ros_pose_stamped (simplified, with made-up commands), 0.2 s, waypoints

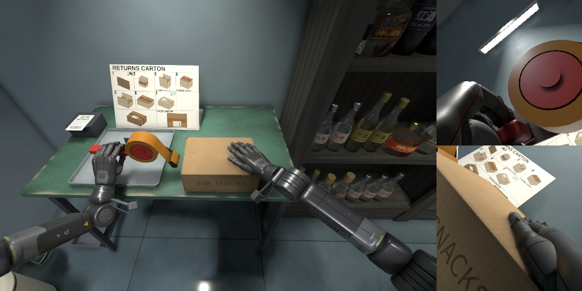R 550 -58 807, 37 27 -89, 72 52 46, 29, tips 56 104 74, 26 143 98, 4 152 103, -18 144 98, -40 122 85. L 559 377 886, 100 0 -10, -10 4 -99, 16, tips 15 -29 125, 21 -60 124, 4 -61 125, -13 -61 121, -26 -59 109. Base. Head 3 41. Camera 104 7 1364, 72 4 -69, 6 -100 0
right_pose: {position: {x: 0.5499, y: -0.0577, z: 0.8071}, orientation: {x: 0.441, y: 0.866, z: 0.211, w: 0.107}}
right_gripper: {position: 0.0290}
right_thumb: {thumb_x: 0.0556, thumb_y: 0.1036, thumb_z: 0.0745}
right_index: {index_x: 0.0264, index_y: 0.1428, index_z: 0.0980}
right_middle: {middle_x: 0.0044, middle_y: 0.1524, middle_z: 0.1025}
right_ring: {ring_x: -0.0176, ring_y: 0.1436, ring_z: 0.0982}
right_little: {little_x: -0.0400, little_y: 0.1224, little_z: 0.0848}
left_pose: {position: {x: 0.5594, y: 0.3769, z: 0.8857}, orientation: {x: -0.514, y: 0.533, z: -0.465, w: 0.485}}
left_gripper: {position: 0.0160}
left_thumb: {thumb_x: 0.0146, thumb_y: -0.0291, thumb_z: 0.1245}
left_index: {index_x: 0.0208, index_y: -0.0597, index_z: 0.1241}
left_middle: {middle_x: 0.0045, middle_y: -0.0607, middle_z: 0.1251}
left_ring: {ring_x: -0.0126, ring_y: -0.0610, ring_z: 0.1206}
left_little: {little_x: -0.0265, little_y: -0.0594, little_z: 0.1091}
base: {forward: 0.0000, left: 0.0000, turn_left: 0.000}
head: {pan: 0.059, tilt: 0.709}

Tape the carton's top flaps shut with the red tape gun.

right_pose: {position: {x: 0.5468, y: -0.0596, z: 0.7944}, orientation: {x: 0.442, y: 0.870, z: 0.193, w: 0.100}}
right_gripper: {position: 0.0266}
right_thumb: {thumb_x: 0.0556, thumb_y: 0.1026, thumb_z: 0.0755}
right_index: {index_x: 0.0274, index_y: 0.1428, index_z: 0.0960}
right_middle: {middle_x: 0.0053, middle_y: 0.1476, middle_z: 0.1074}
right_ring: {ring_x: -0.0168, ring_y: 0.1399, ring_z: 0.1020}
left_pose: {position: {x: 0.5601, y: 0.3688, z: 0.8765}, orientation: {x: -0.521, y: 0.529, z: -0.469, w: 0.479}}
left_gripper: {position: 0.0007}
left_thumb: {thumb_x: 0.0226, thumb_y: -0.0721, thumb_z: 0.1025}
left_index: {index_x: 0.0198, index_y: -0.0457, index_z: 0.1191}
left_middle: {middle_x: 0.0042, middle_y: -0.0510, middle_z: 0.1210}
left_ring: {ring_x: -0.0119, ring_y: -0.0559, ring_z: 0.1190}
left_little: {little_x: -0.0262, little_y: -0.0555, little_z: 0.1082}
